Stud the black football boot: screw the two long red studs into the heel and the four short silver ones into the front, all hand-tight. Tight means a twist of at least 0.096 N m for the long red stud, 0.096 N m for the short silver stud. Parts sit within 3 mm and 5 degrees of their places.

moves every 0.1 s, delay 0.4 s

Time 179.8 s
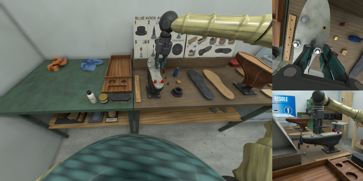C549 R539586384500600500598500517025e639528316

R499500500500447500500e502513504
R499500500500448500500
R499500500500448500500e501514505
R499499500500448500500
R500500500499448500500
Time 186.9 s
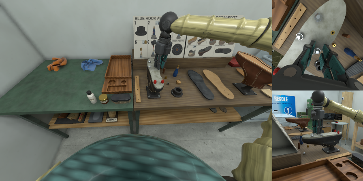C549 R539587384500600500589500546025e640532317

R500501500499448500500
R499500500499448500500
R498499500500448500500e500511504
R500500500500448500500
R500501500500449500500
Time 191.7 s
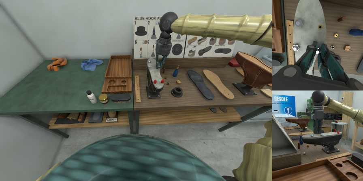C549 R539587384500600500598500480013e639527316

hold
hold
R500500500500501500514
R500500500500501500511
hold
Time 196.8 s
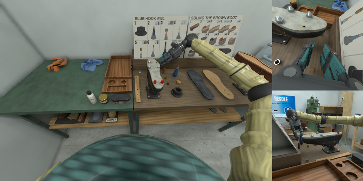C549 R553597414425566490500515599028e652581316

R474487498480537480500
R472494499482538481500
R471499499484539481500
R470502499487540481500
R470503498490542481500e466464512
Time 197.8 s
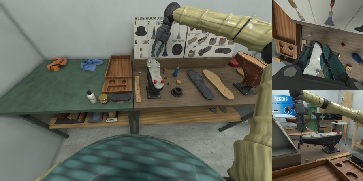C549 R534580414476597495596523486028e629534328

R470514499506545482500
R472520499509544483500
R478529499510540485500e449488509
R487538499511534487500e459498509
R496542500508523491500
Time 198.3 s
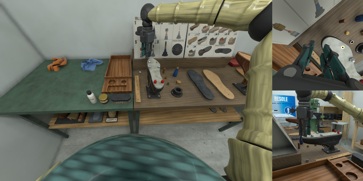C549 R517583413508600498555494417028e602515333

R501542500504510496500
R503535500
R504527500
R503516499
hold
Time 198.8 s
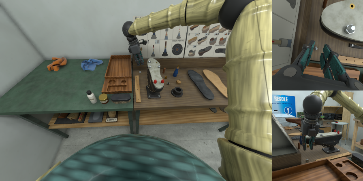C549 R508601413533594500490504401028e578510338

hold
hold
hold
hold
R501500500
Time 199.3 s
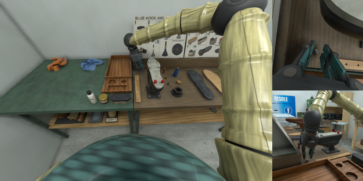C549 R509613412534594501488505401028e577515341

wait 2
R500500500
R502506500
R504512500500501500500
R504513501
R503510501
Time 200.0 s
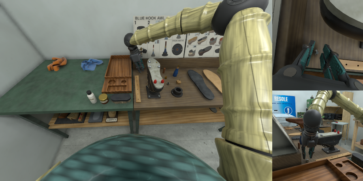C549 R510613413533594501488505401028e578515341

R502506499
R501504499
R501502500
hold
R500500500500500500472
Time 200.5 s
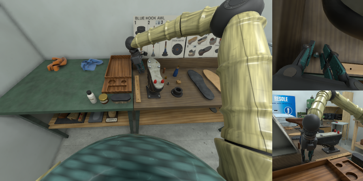C549 R511618413534594501488505401028e578517342

hold
hold
hold
hold
hold
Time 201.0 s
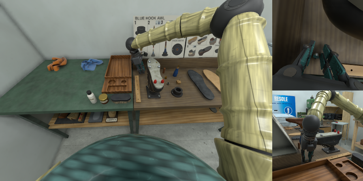C549 R512619413533594501488505401022e579518342

R497492499
R494485499501497500500
R493483497506485500500
R493486494510473499500
R493491488512467496500e514477484
R493496483513466493500e511478484
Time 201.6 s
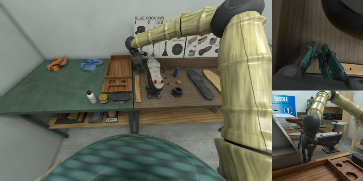C549 R511617413533594501488505401018e578517341

R494500481513467491500
R495501481513469489500
R494501482514471486500
R494501482514472483500
R495501482515473480500
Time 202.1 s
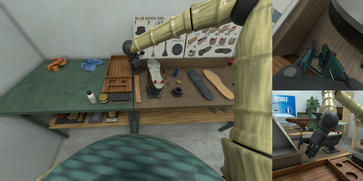C549 R507613407530588537541523412018e583506334

R496501483515475478500
R496501484515478476500
R495501485515481476500
R495503485510489484500
R497504487
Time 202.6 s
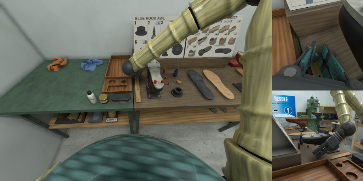C549 R504613397524563574587520455018e576494327

R499503493
hold
R499500500500500500500
hold
hold
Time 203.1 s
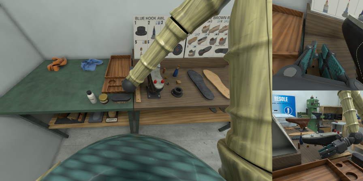C549 R502615389520543588598500478018e558490326

R498501500
R497502500
R497502500
R499501499500500500515
R500501499500500500512
R500500500
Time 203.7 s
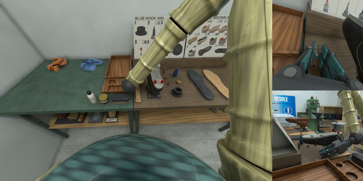C549 R502615389520543588598500478018e557491326

hold
hold
hold
R501500501493500502500
R501499502485500504500e526491491
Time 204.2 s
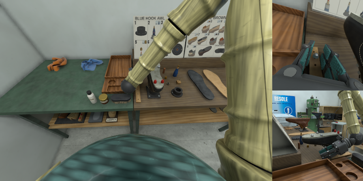C549 R501616389520543588598500478030e557491326

R502498503481500505500
R501498504480500505500
R500500504478501506500
R501500505477501506500
R501499505477500506500
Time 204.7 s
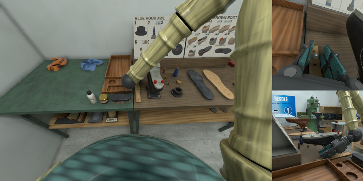C549 R501616390519556581597500478030e562490325

R501500505477500506500
R501501505477500506500
R501501505477500506500
R501502505478501506500
R501502504479501505500
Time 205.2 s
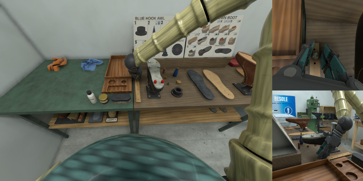C549 R502615392513583555597500477030e579490322

R501503504481500505500
R501503503483500504500
R501502501490500502500
hold
R500499499499500500500
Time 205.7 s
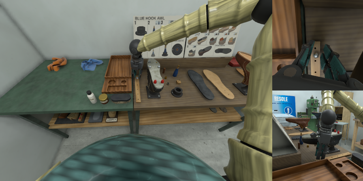C549 R503616395503599513597500475030e593504330

hold
hold
hold
hold
R500503500501501500500
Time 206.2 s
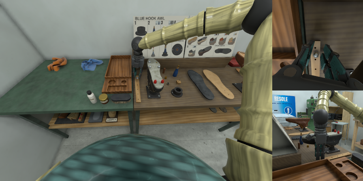C549 R503616395500600500597500475030e597512334

R500505501
R499504500
R499502500
R500501500
R500500500500500499470
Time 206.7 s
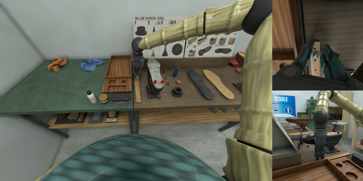C549 R503617395500600500597500475030e596512334

hold
R499500500500500500500
hold
hold
hold
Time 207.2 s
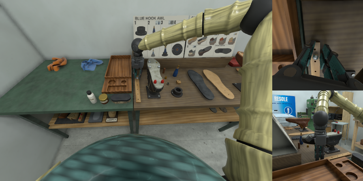C549 R503618396500600500597500475019e596513334

R500489500502497501500
R500477500504493503500
R500464499507488506500
R499455500509484507500
R499449501512481508500
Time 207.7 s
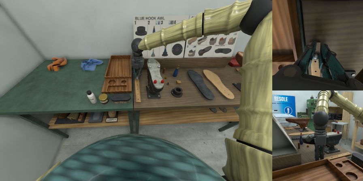C549 R503618396500600500597500475018e596513334

R502448502514480507500
R511451503515479507500
R521457505516479506500
R534469509517479505500
R543482511518480504500
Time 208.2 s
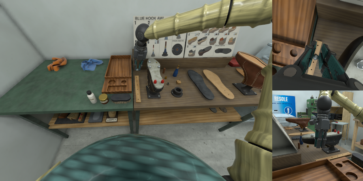C549 R503595396486598516599513504018e608507325

R546493511518481503500
R542498510518482502500
R532501509517485501500
R522502508515487501500
R511502504509492501500
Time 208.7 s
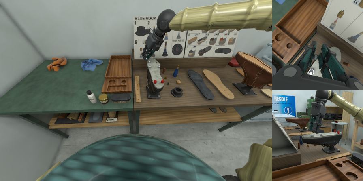C549 R520577400467587537588513547018e633511310

R503501501503498500500
hold
hold
R500500500
hold
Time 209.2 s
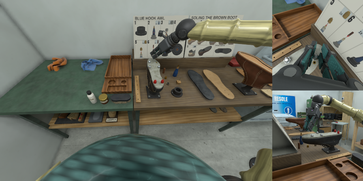C549 R533578404456575549574501567018e652525300

R502503499
R506508496
R508511494
R506511495
R503508497
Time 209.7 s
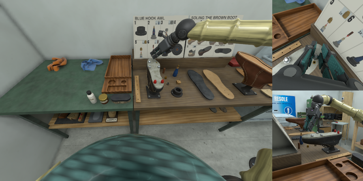C549 R533578404456575549575500567018e652525300

R501505499
R500504500
hold
hold
hold
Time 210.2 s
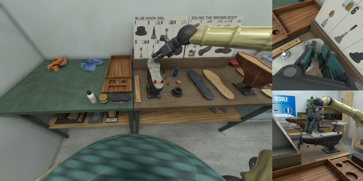C549 R536583402456575549575500567018e655527298

R500501500500500500515
R500501500500500500511
hold
hold
R499499500498500498500
R500497500494500494500
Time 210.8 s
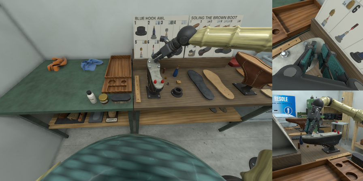C549 R537584402456576549575500567021e655528298

R500497499495492488500
R499498499500477480500e487496514
R500500499504466476500
R500501499504461476500
R501501499503459476500
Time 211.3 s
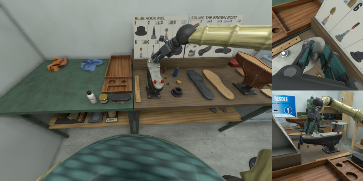C549 R537584402459579546575500567029e653526299

R501501500503457477500
R503501501501456479500
R503501502500456481500
R502501503499456483500
R500501500497455484500
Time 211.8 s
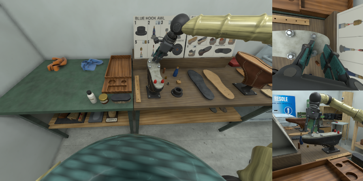C549 R537583401473592529517475595030e645524308

R500500499495454486500
R500500499493454488500
R500501500494464491500
R500500500497482495500
hold
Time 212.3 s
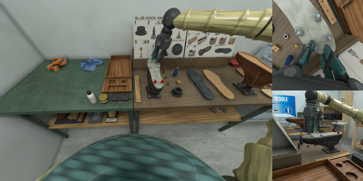C549 R537584401489599511433485573029e636524316

hold
hold
hold
R499503499500497500495
R500506499500495500500
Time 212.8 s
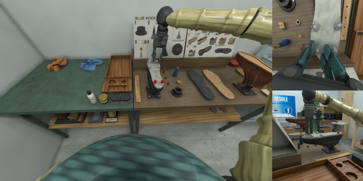C549 R538584400500600500405500530029e630525322

R500505499
R500502499500499500500
hold
R499500500
R499500501500500500476
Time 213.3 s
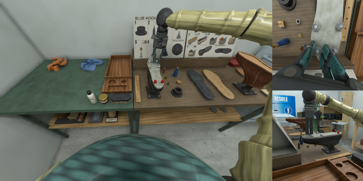C549 R538586400500600500404500527024e630526322

hold
R500500500
hold
R500500500500501500500
R500500500500505500500
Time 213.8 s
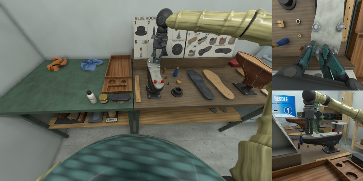C549 R538586400500600500403500526015e630526323

R500501500500512500500
R500501500500528500500
R500501500500545500500
R500501500500552500500
R500501500500553499500e495487496
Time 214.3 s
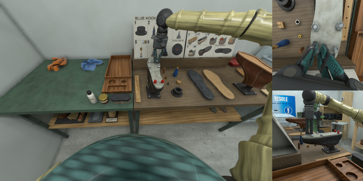C549 R538586400500600500405500532013e630526323

R500501500500553499500
R500501500500553500500
R500501500500552500500
R500501500500553499500
R500501500500553499500
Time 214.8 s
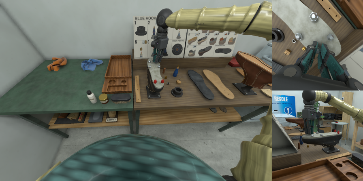C549 R538586400500600500454500589013e628520321

R500501500500553500500
R500501500500553500500
R500501500499553499500
R500501500499553499500
R500501500500553499500
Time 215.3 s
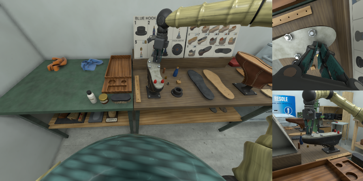C549 R538586400500600500551500586013e624510317

R500501500500552499500
R500501500500552499500
R500501500500553499500
R500501500500553499500
R500501500499553499500
